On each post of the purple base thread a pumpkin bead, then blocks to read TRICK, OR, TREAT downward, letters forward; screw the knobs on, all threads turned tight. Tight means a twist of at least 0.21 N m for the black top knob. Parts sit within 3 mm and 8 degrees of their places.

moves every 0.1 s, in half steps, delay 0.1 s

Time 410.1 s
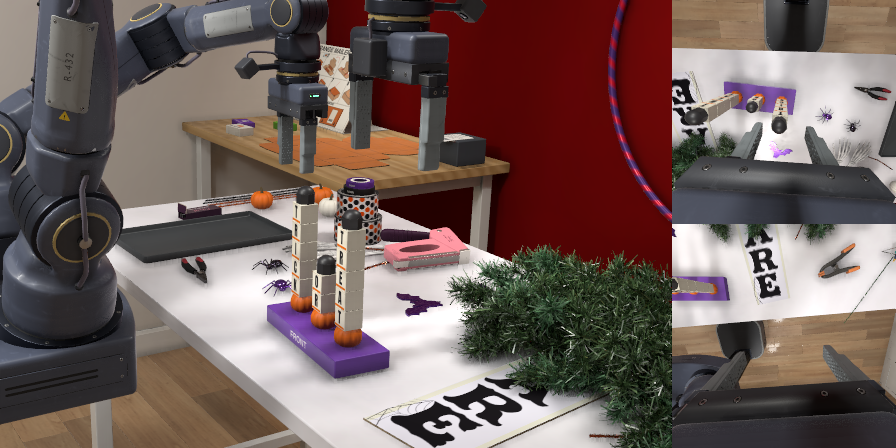C516 R518551489500600500555500416110e439495493 L486577598500600500450500587060e426534645

L414468507
L432474506
L450482503
L468488502
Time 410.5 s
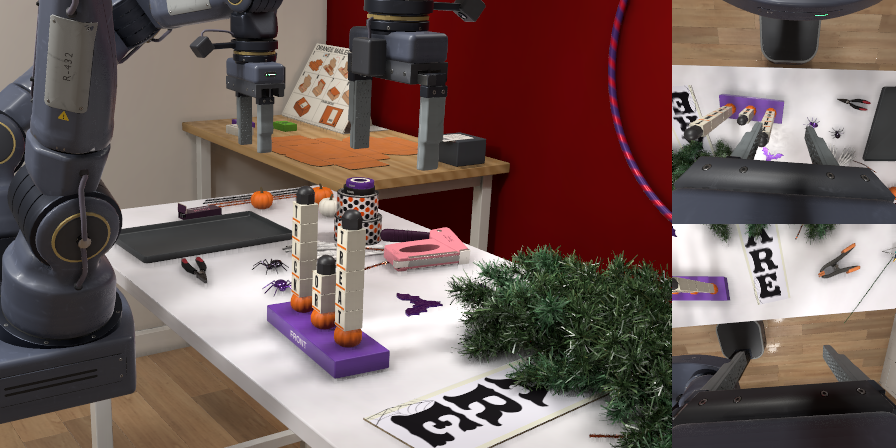C516 R518551490500600500555500416110e439495493 L469570599500600500450500587060e412524651

hold
hold
hold
hold
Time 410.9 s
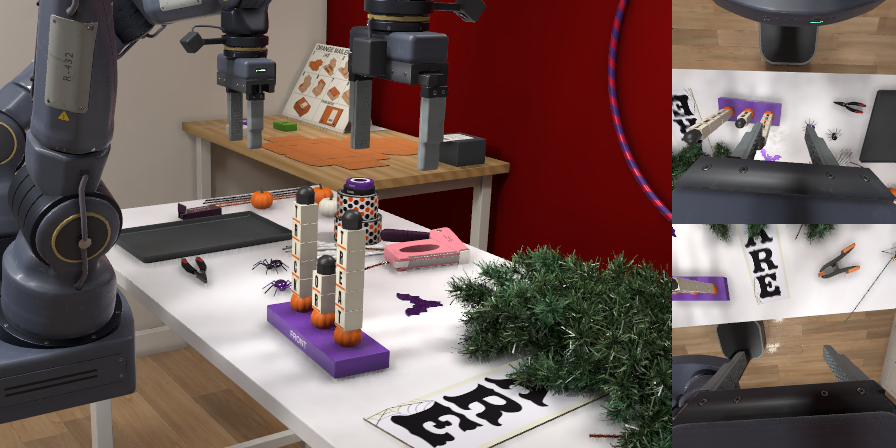C516 R518551490500600500555500416110e439495493 L468570599500600500451500587060e411524651

hold
hold
hold
hold
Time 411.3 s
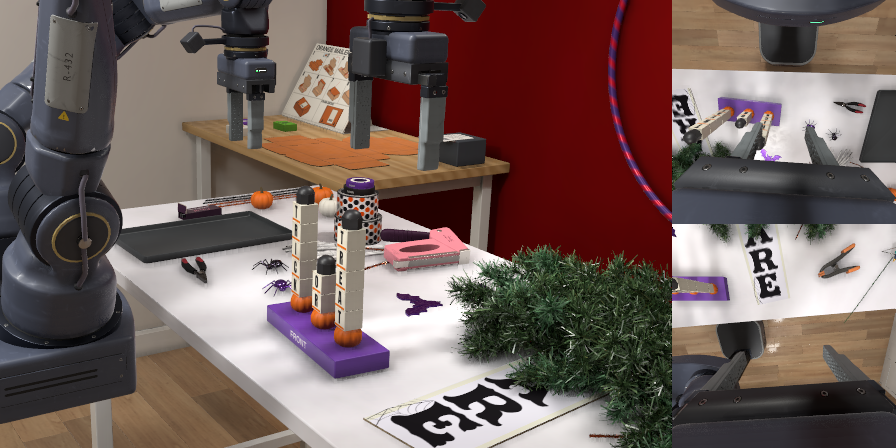C516 R518551490500600500555500416110e439495493 L468570599500600500451500587060e411524651

hold
hold
hold
hold
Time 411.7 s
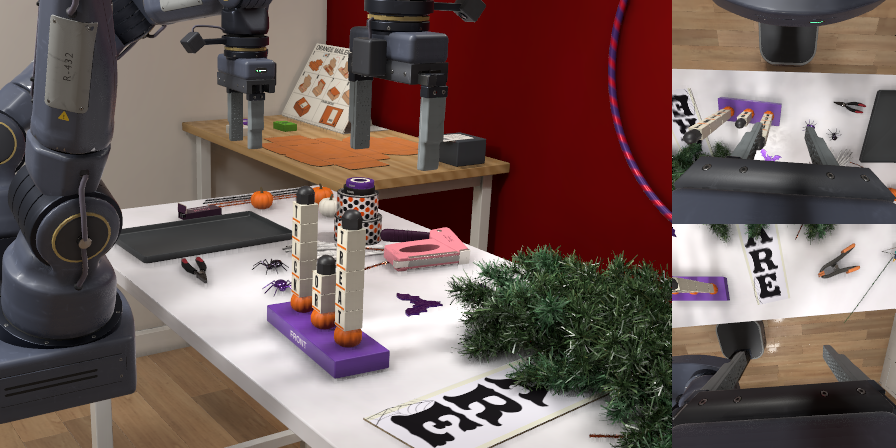C516 R518551490500600500555500416110e439495493 L468570599500600500451500587060e411524651

done
